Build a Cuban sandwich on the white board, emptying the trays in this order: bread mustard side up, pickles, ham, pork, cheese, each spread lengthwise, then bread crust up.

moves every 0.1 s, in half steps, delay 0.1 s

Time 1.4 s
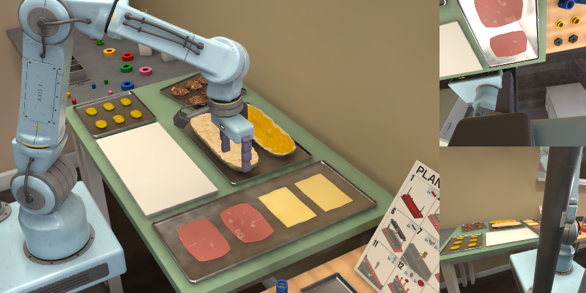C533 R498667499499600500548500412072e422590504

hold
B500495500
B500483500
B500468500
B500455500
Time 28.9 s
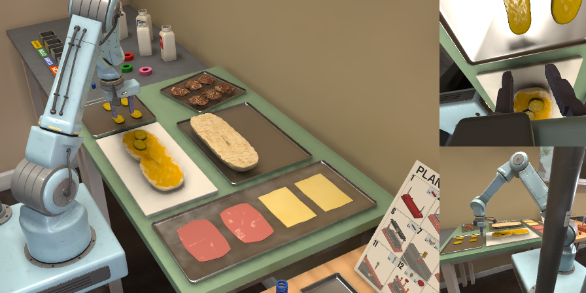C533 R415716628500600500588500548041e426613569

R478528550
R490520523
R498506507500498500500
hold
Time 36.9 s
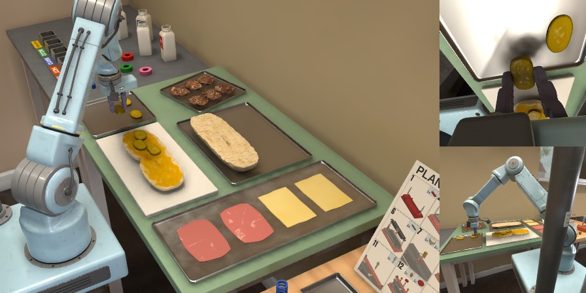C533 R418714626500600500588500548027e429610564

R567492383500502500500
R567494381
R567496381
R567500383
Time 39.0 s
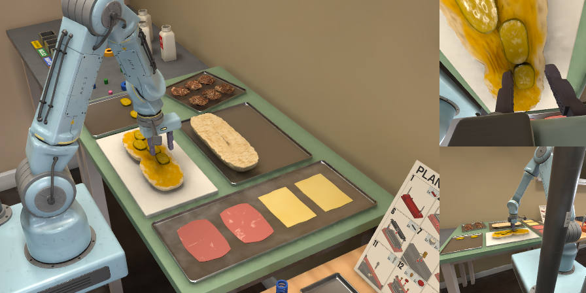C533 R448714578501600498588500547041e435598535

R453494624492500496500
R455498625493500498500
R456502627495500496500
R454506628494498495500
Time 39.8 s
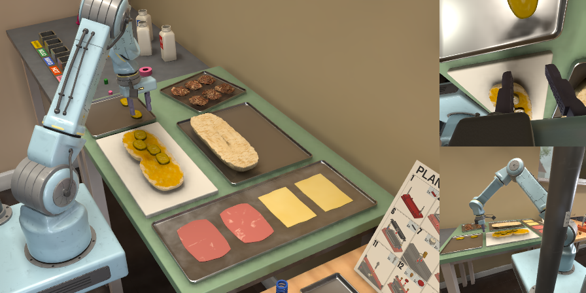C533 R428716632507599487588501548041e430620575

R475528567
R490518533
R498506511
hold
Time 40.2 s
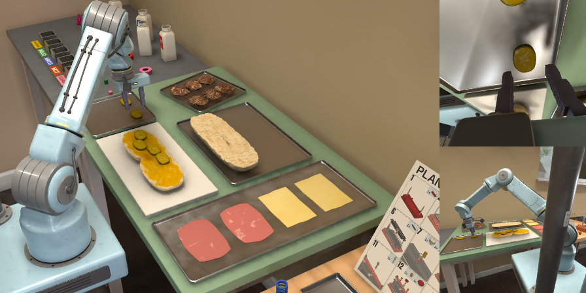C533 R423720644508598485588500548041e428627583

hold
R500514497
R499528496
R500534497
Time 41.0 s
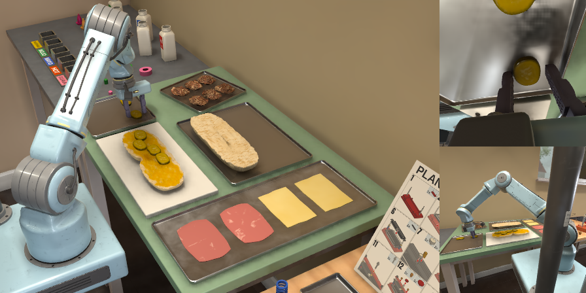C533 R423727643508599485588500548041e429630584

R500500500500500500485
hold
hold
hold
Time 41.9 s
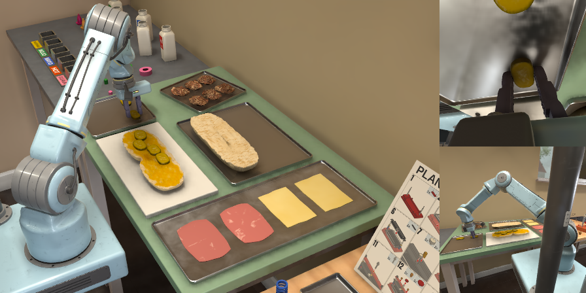C533 R424724642508599485588500548027e429626581

R525458408
R532466390
R534474383499500498500
R536484382
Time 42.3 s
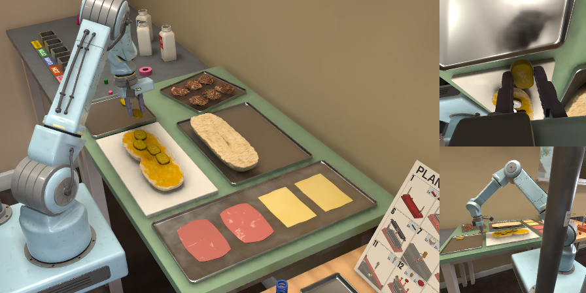C533 R430715622508599485588500548027e431611564

R536488382
R537492381
R536494379
R536496382
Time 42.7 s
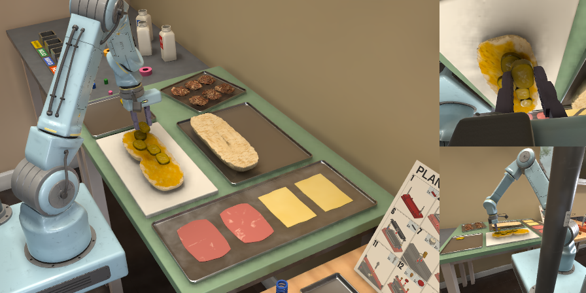C533 R438713596508599485588500548027e431601547

R536500382500502500500
R536504379
R534508383
R530514397
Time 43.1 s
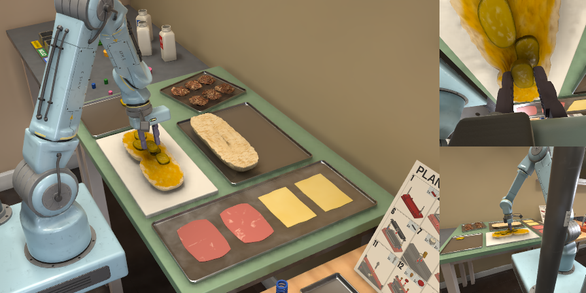C533 R446713570508599485588500547027e429595532

R525518418
R516524452
R507528480499500498514
R502518496
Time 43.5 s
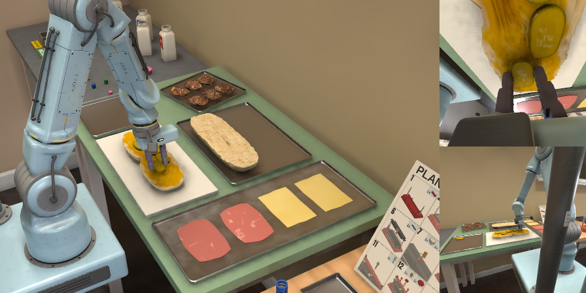C533 R450718555508599485588500547027e431595530

R500506500
hold
hold
R500500500
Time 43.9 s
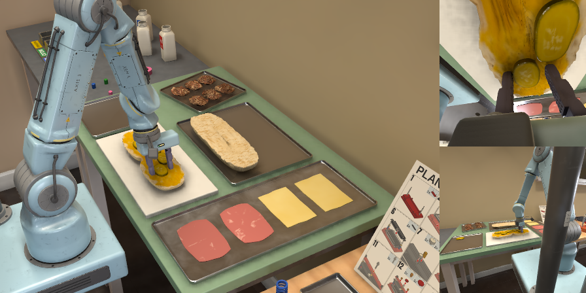C533 R450719555509598485588500547040e431595531

hold
hold
R497486510
R492472526
R481472560501500502500
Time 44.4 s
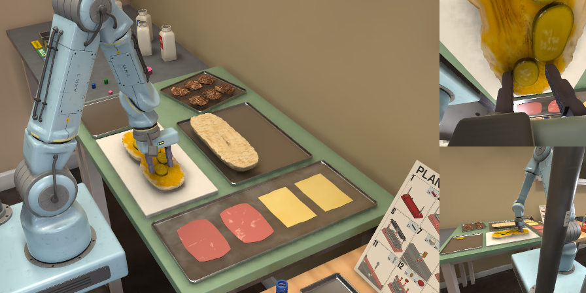C533 R450716557509598485588499547041e429594529

R468482593502500503500
R462490612505500504500
R459492617505500504500
R460496619505500504500
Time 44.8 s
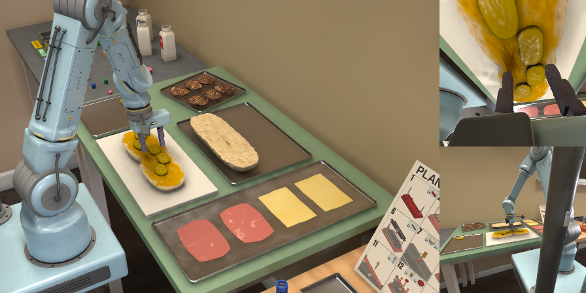C533 R442713579507599488588500547041e430597538

R459498622505500504500e519532561
R460500619505500504500
R460502619507500502500
R460504619507498502500
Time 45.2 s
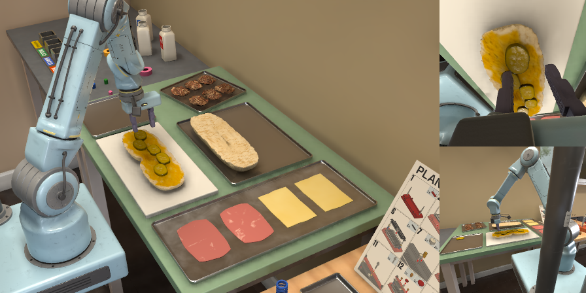C533 R433713605504600491588500547041e432604552

R459504617505498504500
R461504618505500504500
R461506618507500502500
R461508618507500502500
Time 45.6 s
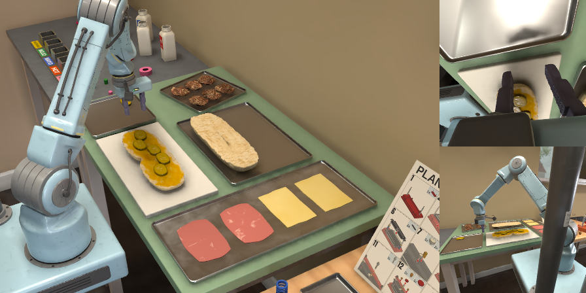C533 R424714631502600495588500548041e431614568

R460510619505500504500
R461514618505500504500
R464518611
R471522587506500501500
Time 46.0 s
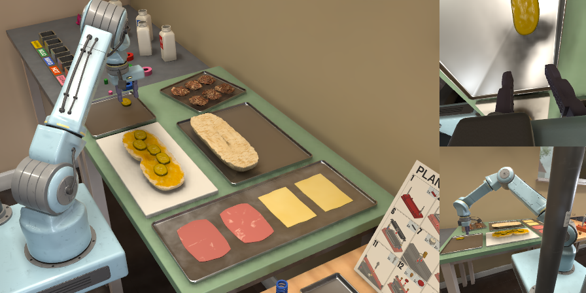C533 R415717656500600498588501548041e426629585

R479524561
R491514532
hold
hold
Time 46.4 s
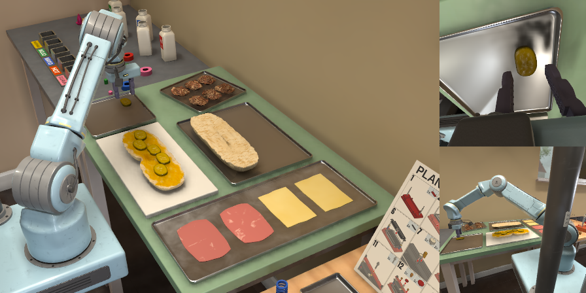C533 R412720664500600500588500548041e423636591

hold
hold
hold
R500516500
R500530500
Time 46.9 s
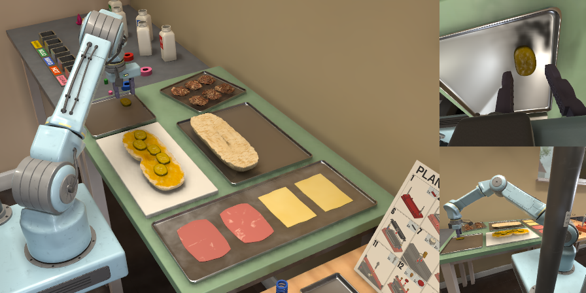C533 R412720664500600500588500548041e423637591

R500534500
R500526500
R500516500
hold
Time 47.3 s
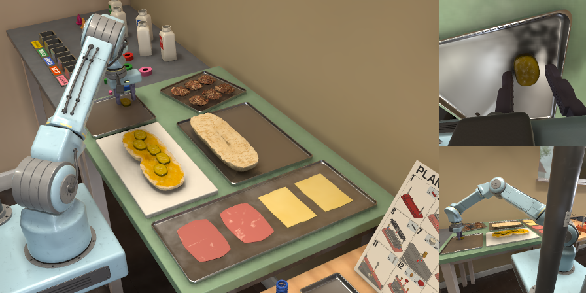C533 R413727664500600500588500548041e423639592

hold
R500500500500500500485
hold
hold
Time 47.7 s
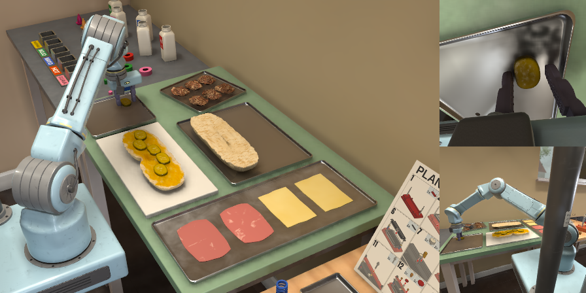C533 R413727664500600500588500548034e423639592

hold
hold
hold
R505480486
R513460467
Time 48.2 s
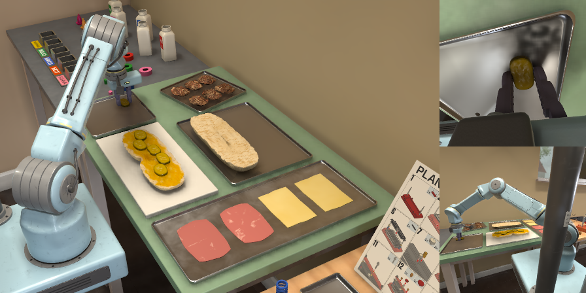C533 R413727664500600500588500548026e424638591

R527452434
R537460404
R545470388e541422416
R546478382
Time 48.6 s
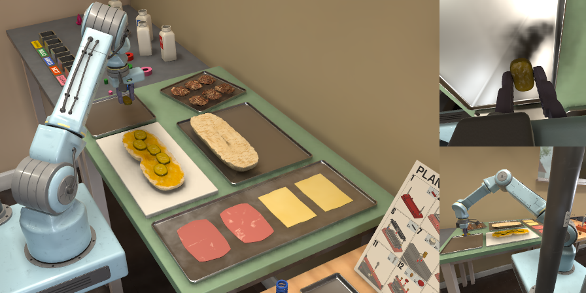C533 R419718648500600500588500548026e430622577

R549484380
R548486378
R549490377
R551492378
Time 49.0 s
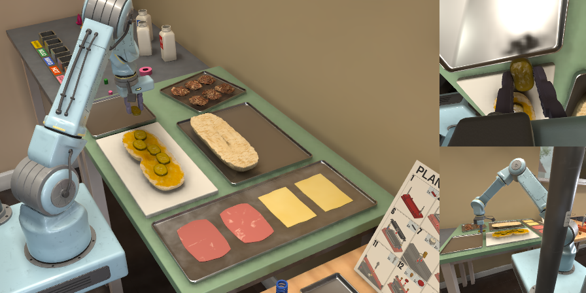C533 R430714622500600500588500548026e435609558

R547494381
R549496380
R549496377
R547498381
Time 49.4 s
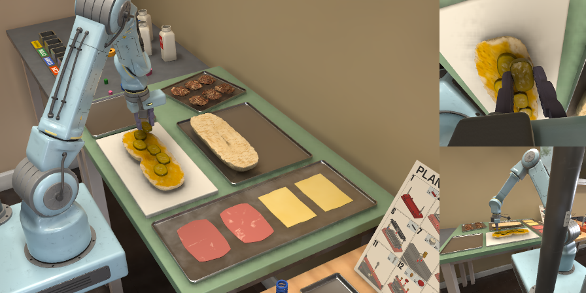C533 R441713596500600500588500548026e436600539

R549502380499502498500
R551504378
R549504380
R549508382
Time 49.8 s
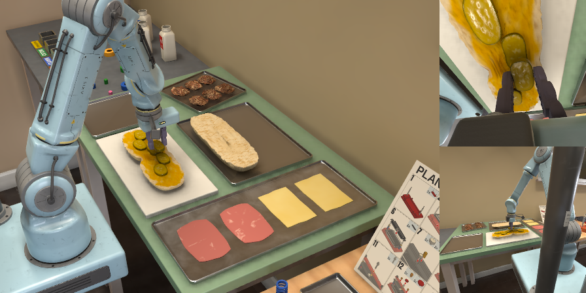C533 R451713570500600500588500547026e435595524

R543514392
R535518410
R523524445
R512526476500500500514
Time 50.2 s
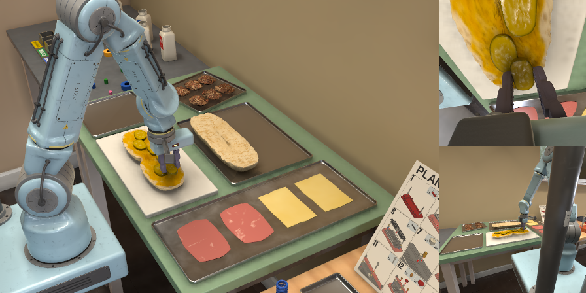C533 R460716549500600500588500547026e437595515

R502518496
R500506500
hold
hold
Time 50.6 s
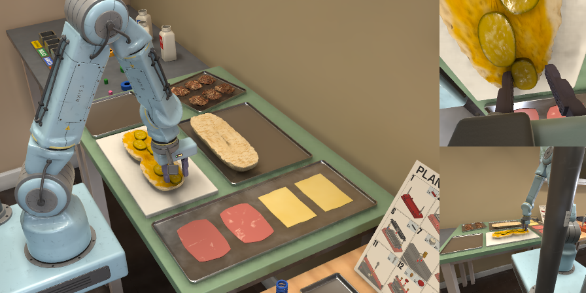C533 R460720547500600500588500547040e439596516

hold
R504482492500506500500
R510468480500514500496
R520468457500532500500
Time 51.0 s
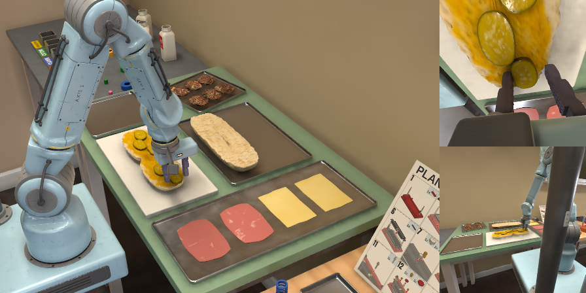C533 R461717546500600500590500544040e436594513

R530476437498550501500
R536484422498560501500
R536490419501562502500
R538494418501564502500
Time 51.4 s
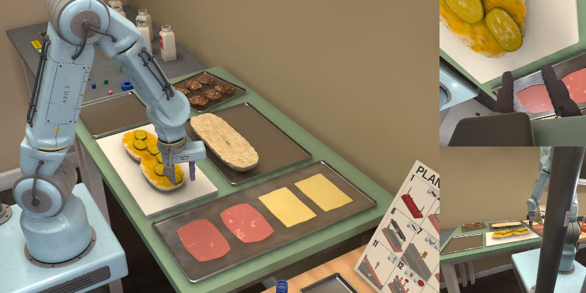C533 R468712532500600500600500509036e432592507

R540496417498564501500
R538500418498562501500
R538504418500562500500
R538506418500564500500
